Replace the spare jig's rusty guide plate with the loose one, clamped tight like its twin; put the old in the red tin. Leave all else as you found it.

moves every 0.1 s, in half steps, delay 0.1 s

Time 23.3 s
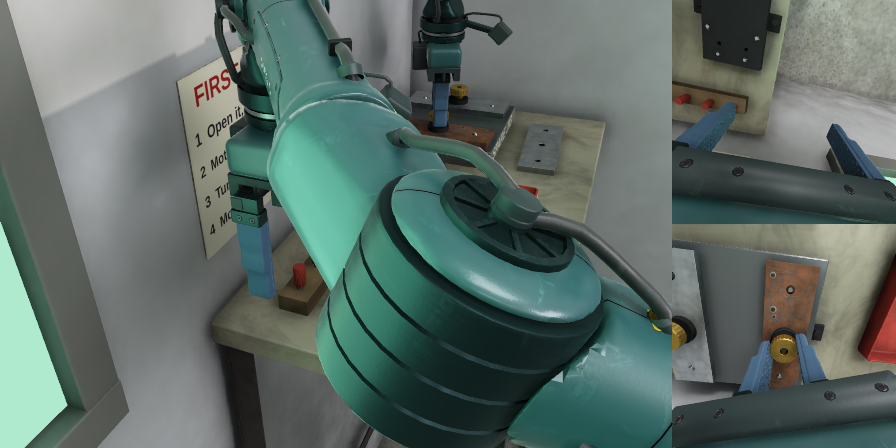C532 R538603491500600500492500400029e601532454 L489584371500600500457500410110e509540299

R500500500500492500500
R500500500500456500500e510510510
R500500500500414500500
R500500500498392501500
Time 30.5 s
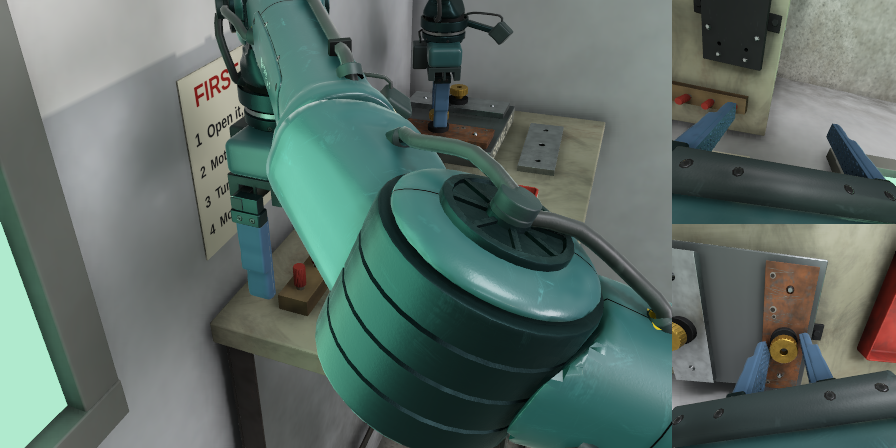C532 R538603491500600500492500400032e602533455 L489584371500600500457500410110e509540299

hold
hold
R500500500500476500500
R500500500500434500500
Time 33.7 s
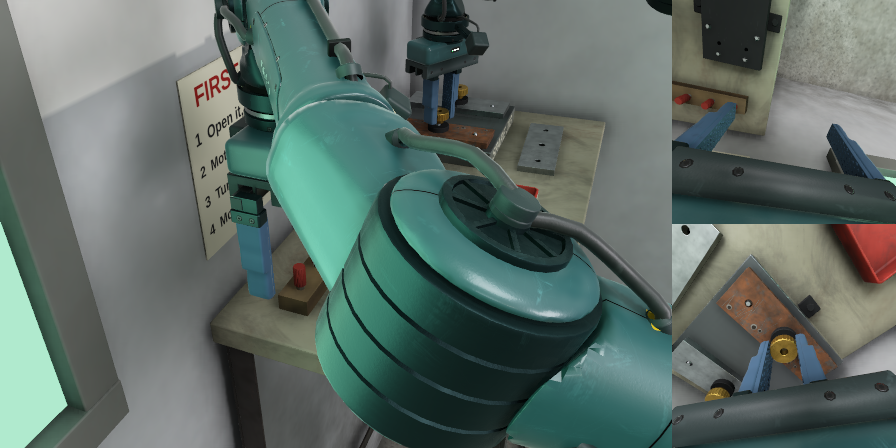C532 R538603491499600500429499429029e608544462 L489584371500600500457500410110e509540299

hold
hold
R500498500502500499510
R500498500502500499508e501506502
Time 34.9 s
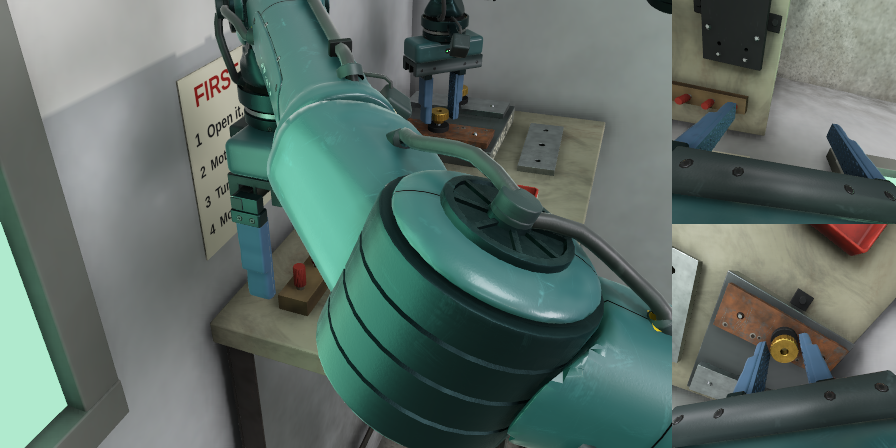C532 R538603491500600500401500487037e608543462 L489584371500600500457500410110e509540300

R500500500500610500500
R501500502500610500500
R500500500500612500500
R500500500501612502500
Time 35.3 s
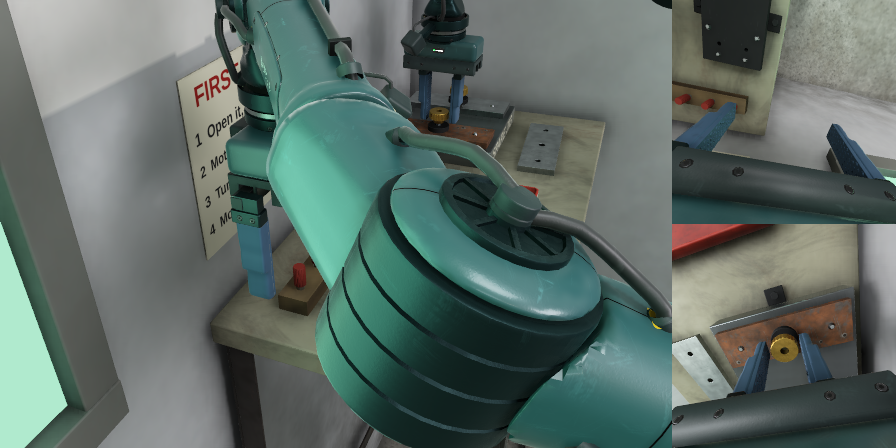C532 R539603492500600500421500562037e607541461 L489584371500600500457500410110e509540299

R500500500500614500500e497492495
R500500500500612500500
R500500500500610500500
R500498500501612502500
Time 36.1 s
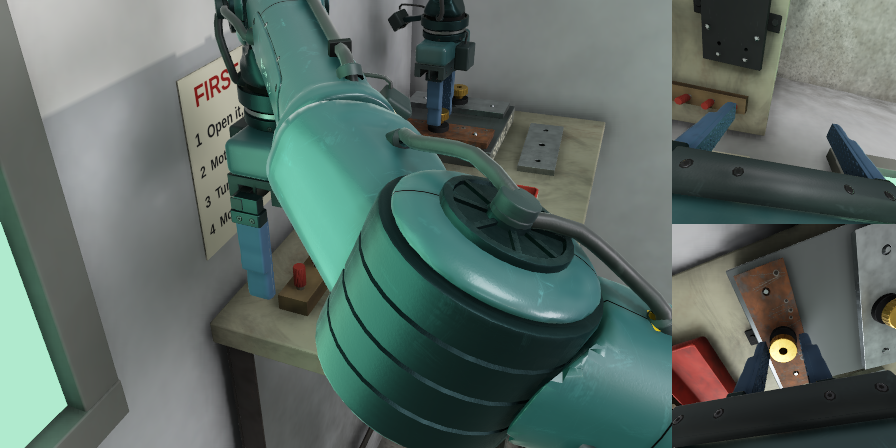C532 R539603492500600500565500576037e605536458 L489584371500600500457500410110e509540299

R500500500500612500500
R500500500500612500500
R500500500500612500500e496490493
R500500500502610499500e500500500
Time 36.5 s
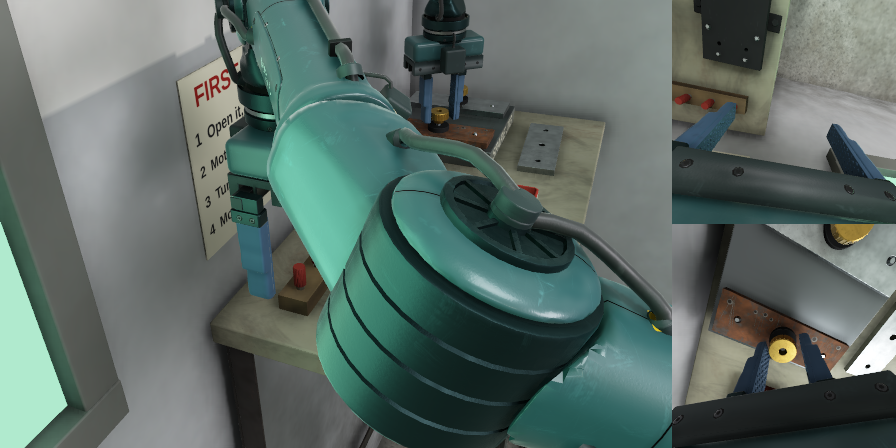C532 R539603491500600500600500505037e603534456 L489584371500600500457500410110e509540300

R500500500500612500500
R500500500500612500500e502500499
R500498500500612500500
R500500500500612500500e504504503
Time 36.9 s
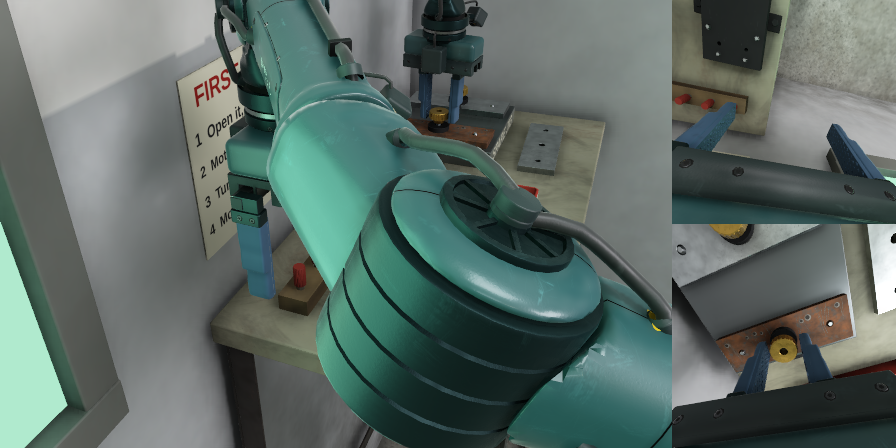C532 R539603491500600500573500432037e603533456 L489584371500600500457500410110e509540299

R500500500500610500500
R500502500500612500500
R500500500500604500500e492488490
R500498500500568500500
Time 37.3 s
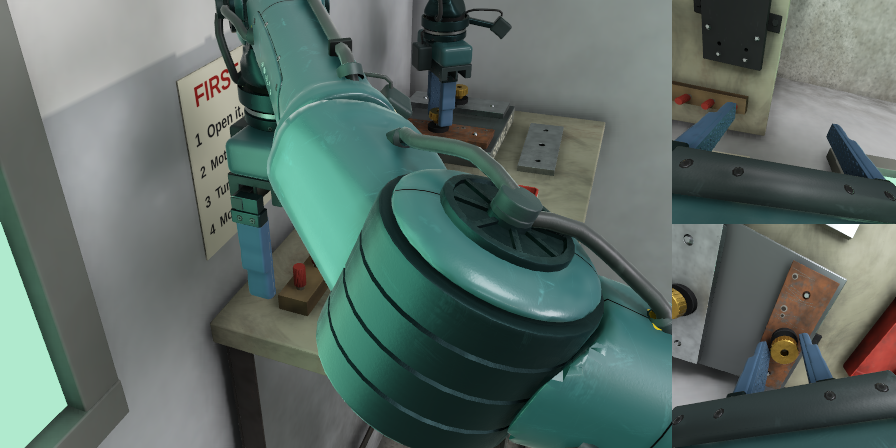C532 R538603491500600500503500400037e602532455 L489584371500600500457500410110e509540299

hold
hold
hold
hold
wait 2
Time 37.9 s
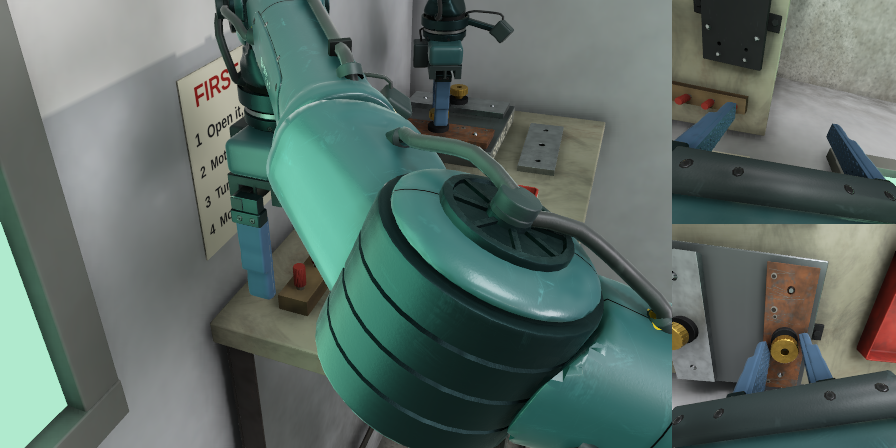C532 R539603492500600500492500400037e602532455 L489584371500600500457500410110e509540299

R502500499
hold
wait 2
R500502500500500500463
hold
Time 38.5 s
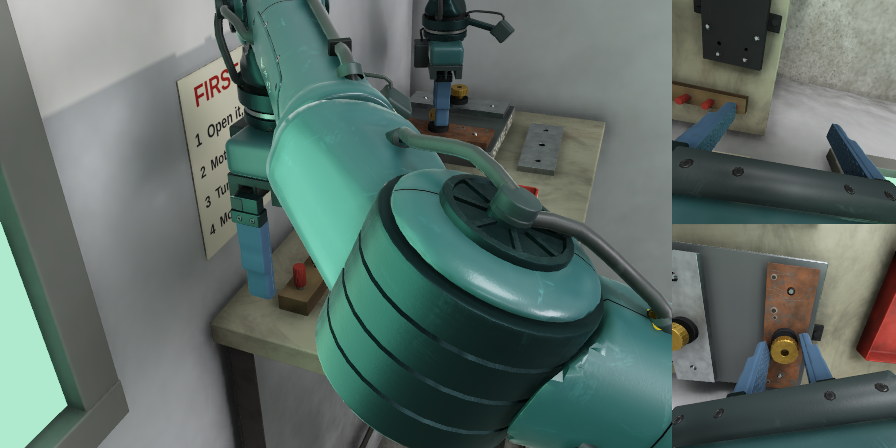C532 R539603491500600500492500400032e602532455 L489584371500600500457500410110e509540299

hold
hold
R500500500500476500500
R500500500500434500500
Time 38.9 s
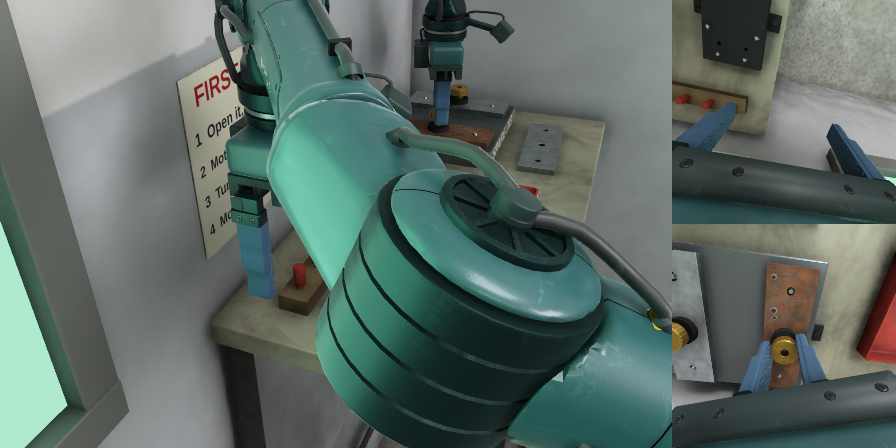C532 R539603491500600500498500400029e603532455 L489584371500600500457500410110e509540299

R500500500500402500500
R500500500500388500500
R500500500500386500500e512518514
R501500497500388500500
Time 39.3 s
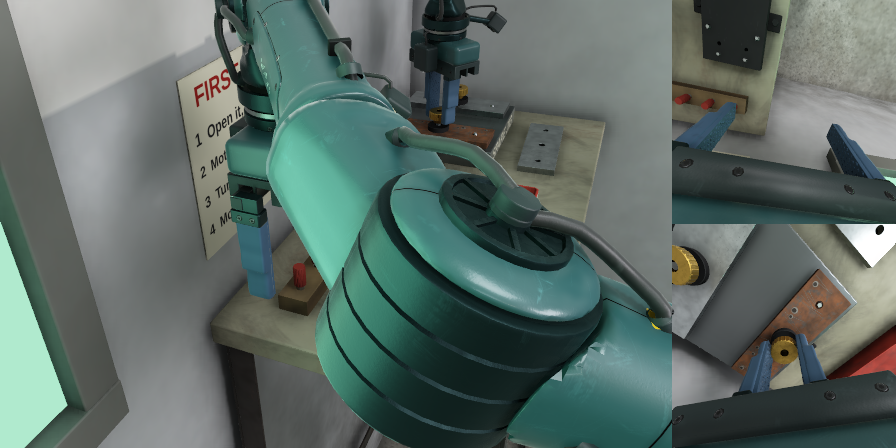C532 R539603492500600500567500426029e604535457 L489584371500600500457500410110e509540299

R501500497500388500500
R501500497500388500500
R503500496500386500500
R503500496500386500500e510516510
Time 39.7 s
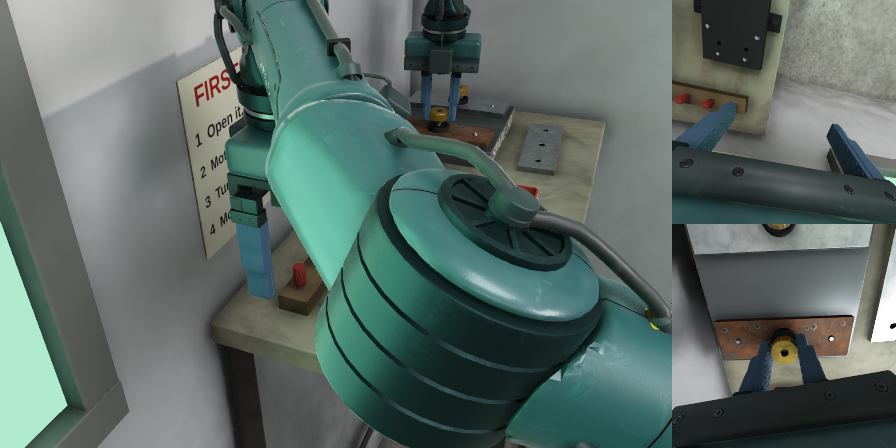C532 R538603492499600500600501497029e606537459 L489584371500600500457500410110e509540299

R503500496499386498500
R504500495499388498500
R504500495499388498500
R504500495499386498500
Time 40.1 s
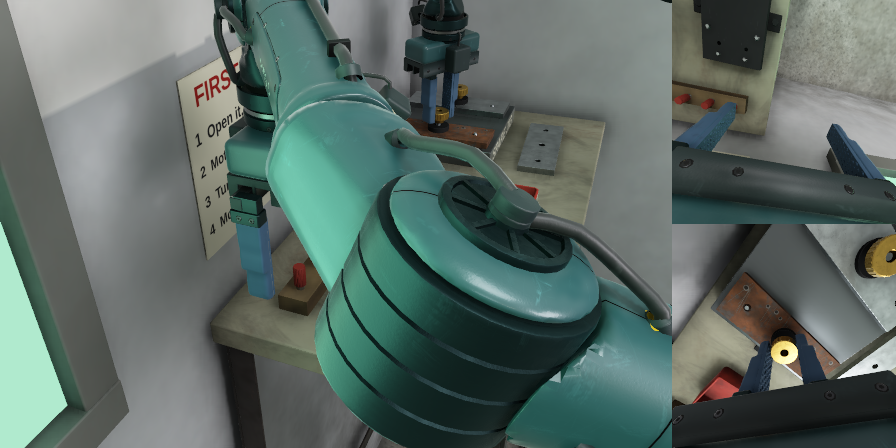C532 R538603492499600500571500570029e606540460 L489584371500600500457500410110e509540299

R505500497499388498500e509516509
R507498496501388497500
R508498498501388497500
R506496499501386497500
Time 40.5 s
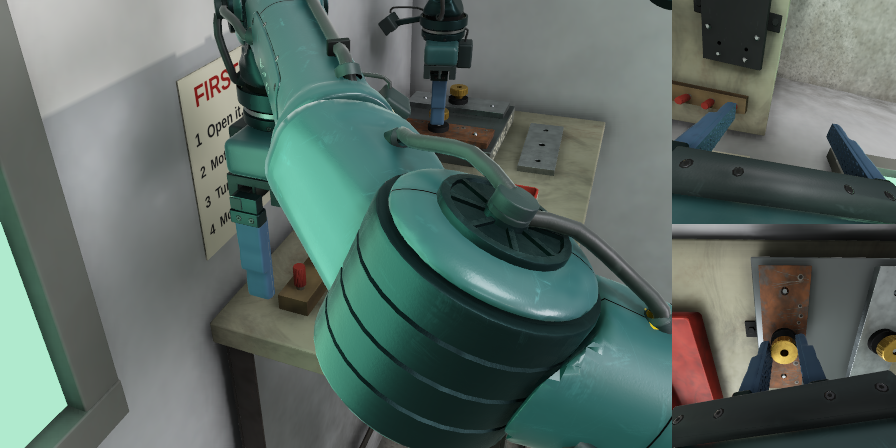C532 R538602491499600500498500600029e608542462 L489584371501600500457500410110e509540299

R506496499501386497500
R507494501501388497500
R507492501502388499500
R505492502502388499500
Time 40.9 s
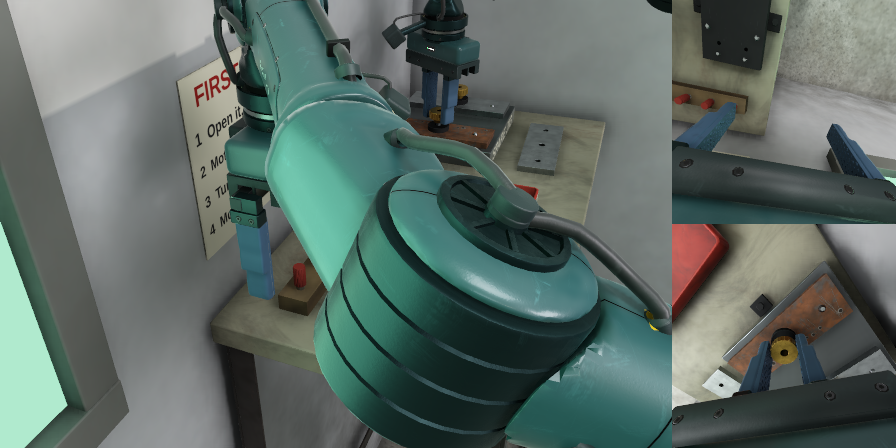C532 R538602491499600500426499567029e608543462 L489584371501600500457500410110e509540299

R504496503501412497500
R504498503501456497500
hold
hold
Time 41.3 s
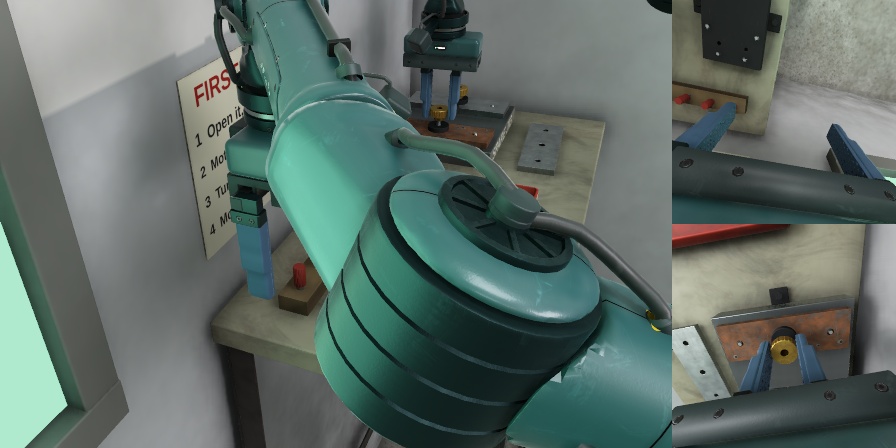C532 R538601491500600500405500533029e608544462 L489584371500600500457500410110e509540299

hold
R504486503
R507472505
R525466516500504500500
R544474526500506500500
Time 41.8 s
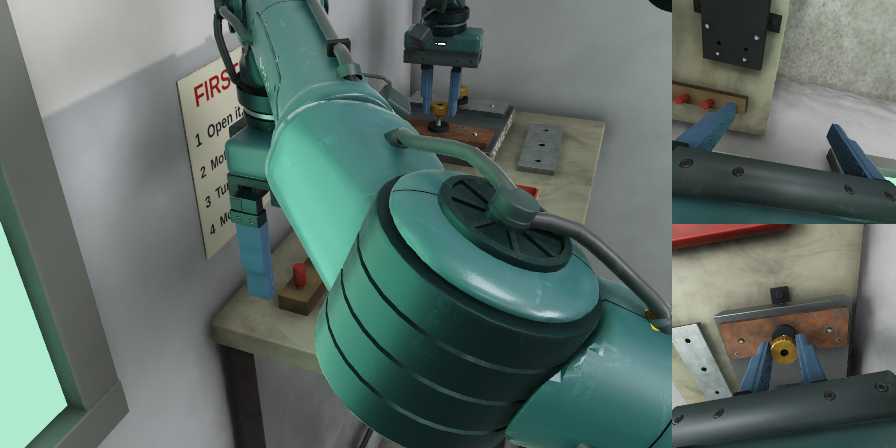C532 R539598492500600500406500533030e609542462 L489584371500600500457500410110e509540300

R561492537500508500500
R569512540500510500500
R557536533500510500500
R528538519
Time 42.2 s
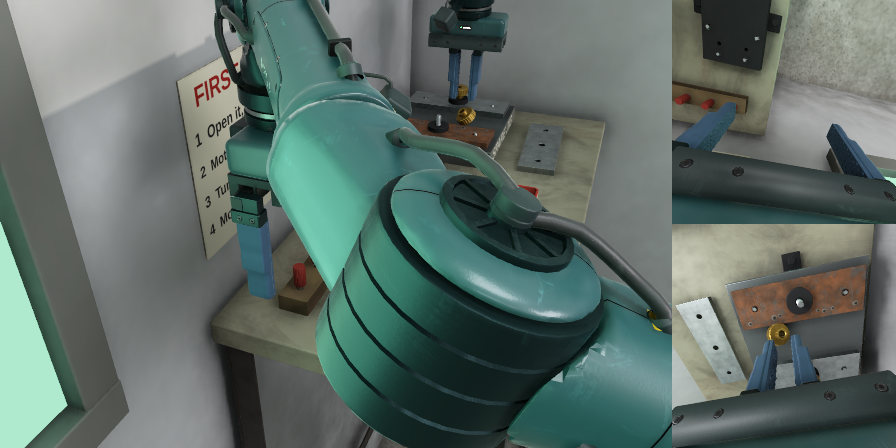C532 R552598500499600500408499539010e620544465 L489584371500600500457500410110e509540299

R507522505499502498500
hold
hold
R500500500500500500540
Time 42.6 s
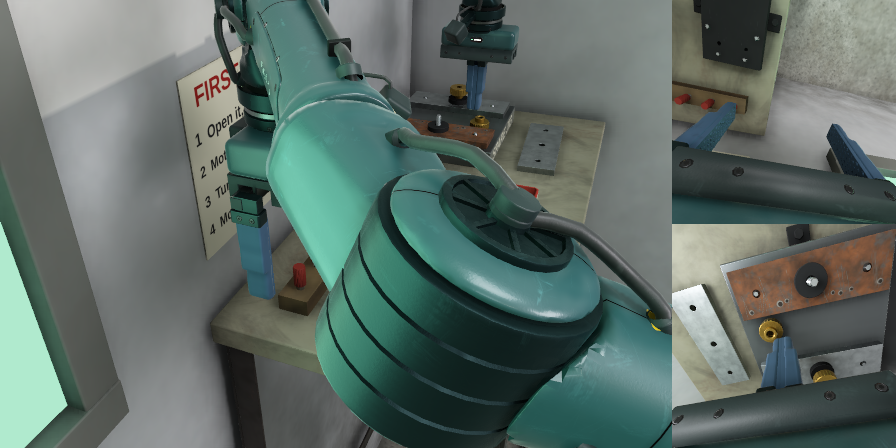C532 R554602501500600500409500540000e620545465 L489584371500600500457500410110e509540299

R500500500500500500540
R500500500500500500540
R500500500500500500534
hold
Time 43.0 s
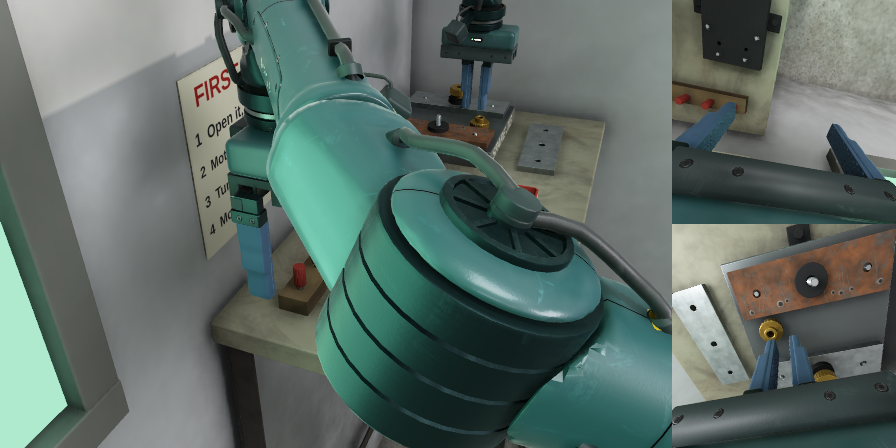C532 R554602501500600500409500540024e620545465 L489584371500600500457500410110e509540299

hold
hold
hold
hold
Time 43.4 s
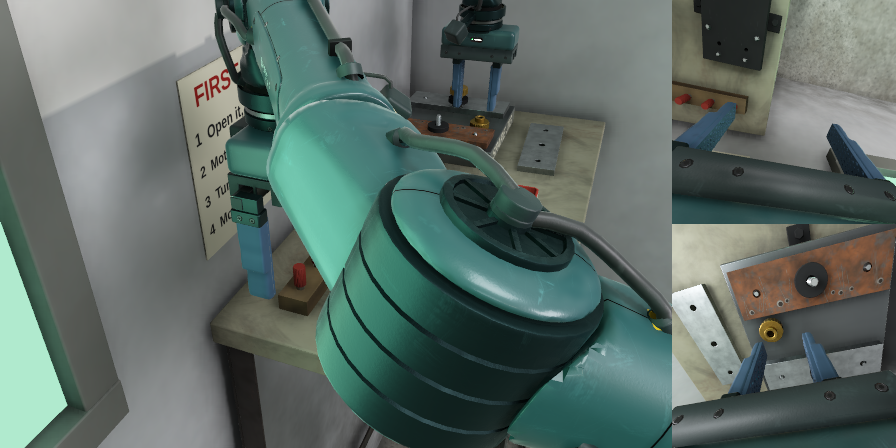C532 R554602501500600500409500540044e620545465 L489584371500600500457500410110e509540299

hold
R496492497
R486478492
R467470481
R446480468
R439498463
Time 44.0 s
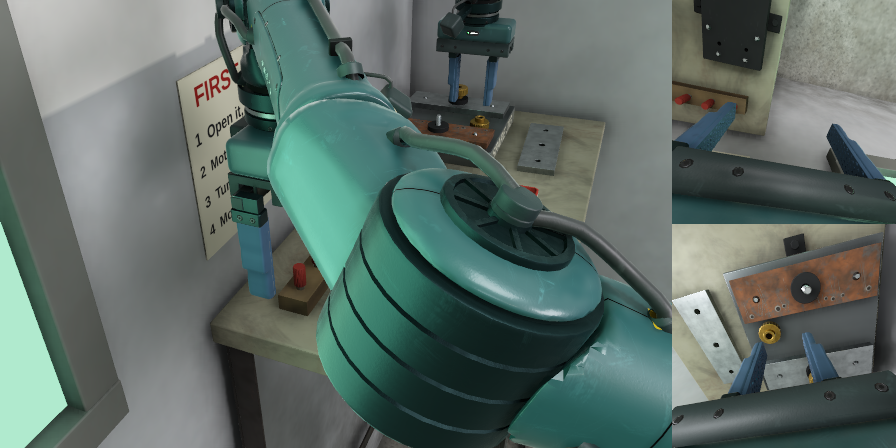C532 R549598498500600500408500540044e615542463 L489584371500600500457500410110e509540299

R441518464
R456530474
R476534486
R494532497
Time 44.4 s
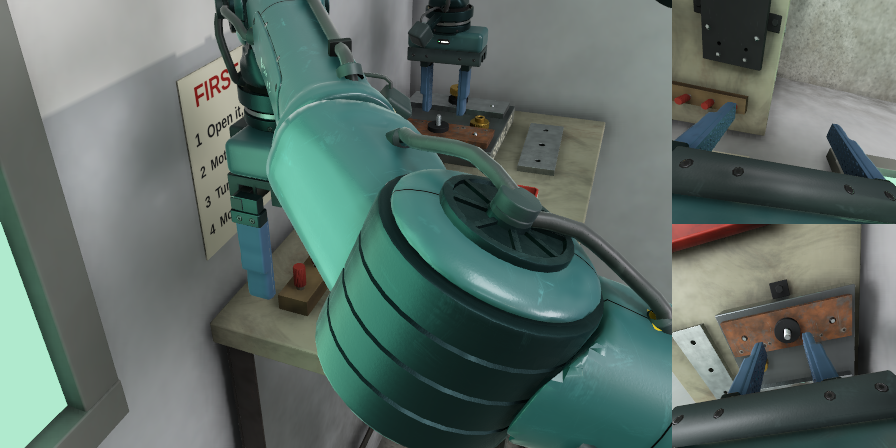C532 R539602491500600500408500540044e607543462 L489584371500600500457500410110e509540299

R500526500
R501518502
hold
hold
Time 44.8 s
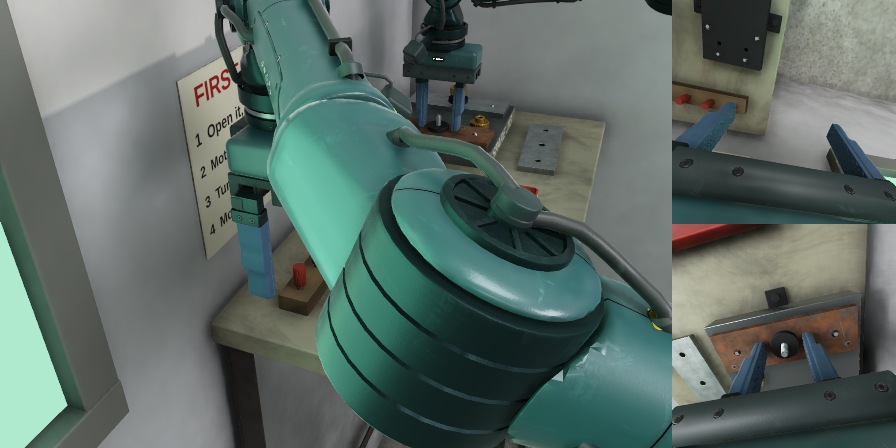C532 R538606491500600500409500540044e607544462 L489584371500600500457500410110e509540299

hold
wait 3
R497498499
hold
hold
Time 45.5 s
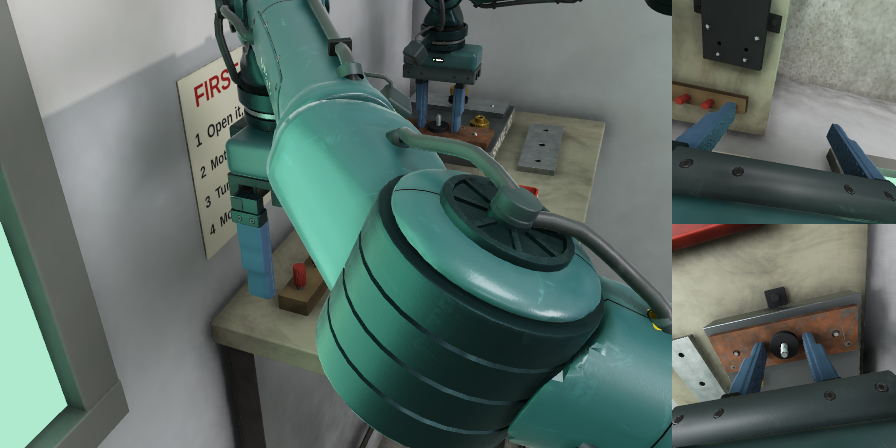C532 R538606491500600500409500540044e607544462 L489584371500600500457500410110e509540299

hold
R500502500500500500460
R500500500500500500460
R500500500500500500460
R501500502500500500466
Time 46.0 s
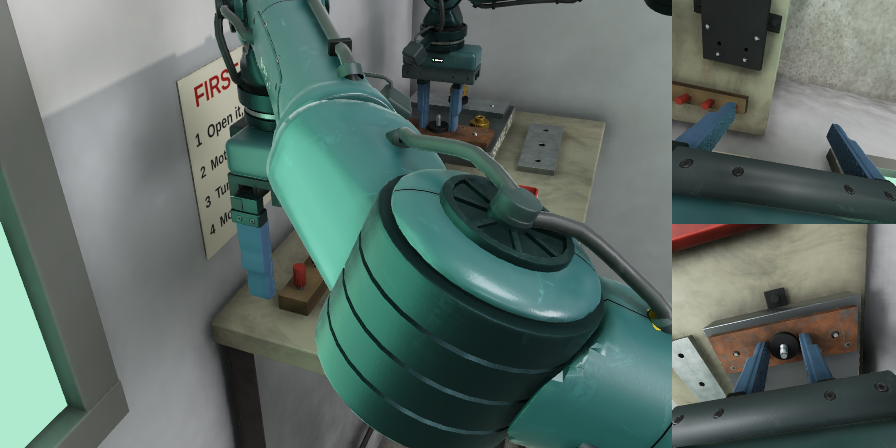C532 R538606491500600500409500540033e607544462 L489584371500600500457500410110e509540299

hold
hold
R500494500
R502484499
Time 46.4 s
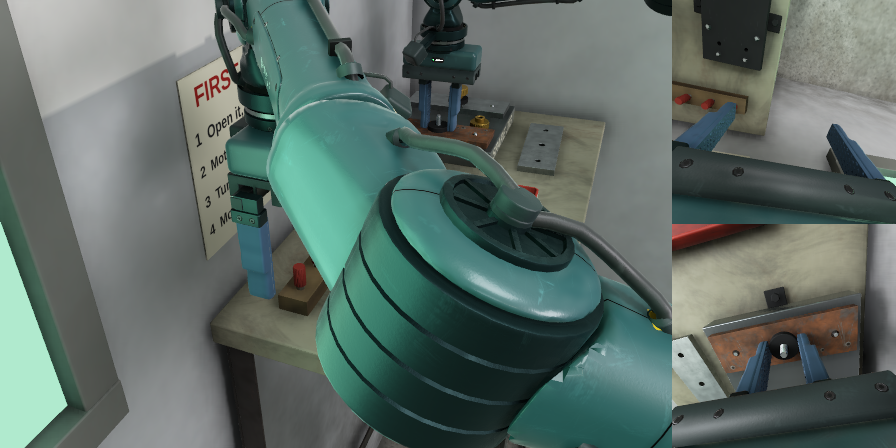C532 R538606492500600500409500540033e607544462 L489584371500600500457500410110e509540299

R500470500
R500460500
R500458512
R502466538
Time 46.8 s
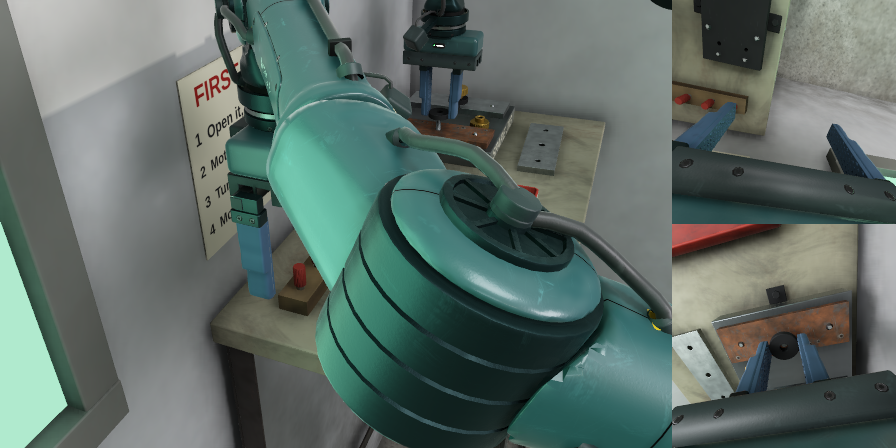C532 R538599492500600500408500540033e607541461 L489584371500600500457500410110e509540299

R503484564
R504506578502500499500
R503524569
R502542545
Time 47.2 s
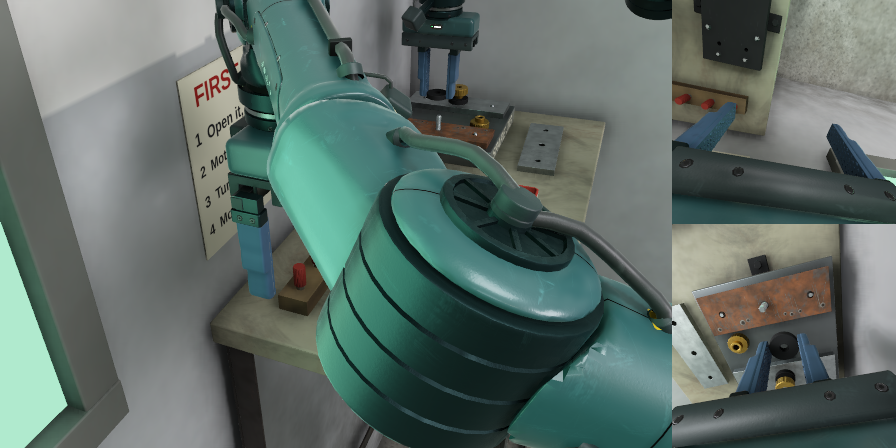C532 R539599506500600500409500540033e598546459 L489584371500600500457500410110e509540299

R502548524e479516495
R501540511e490500494
R499526503e497496495
R500520500
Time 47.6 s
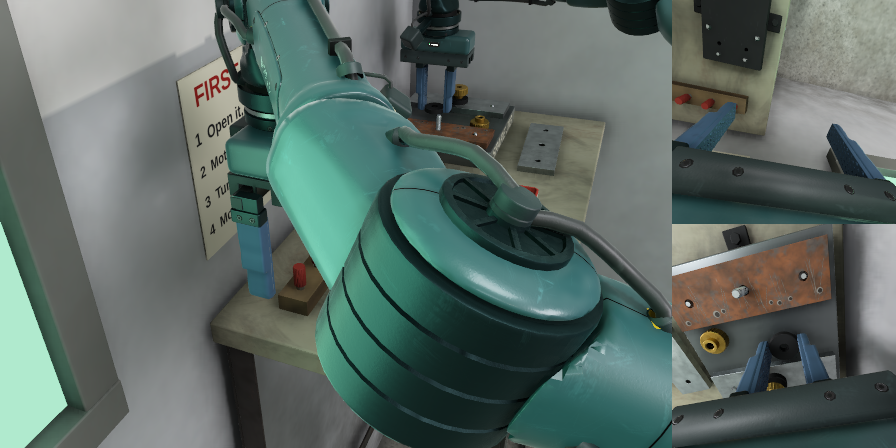C532 R539607509500600500408500540033e595548459 L489584371500600500457500410110e509540299

R502514499
hold
R500500500
hold
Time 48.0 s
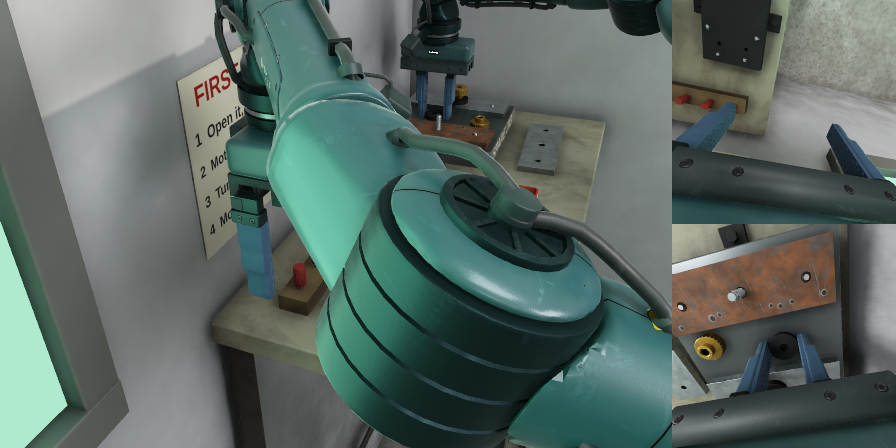C532 R539609509500600500409500540033e595549459 L489584371500600500457500410110e509540299

hold
R500500500500500500533
hold
hold
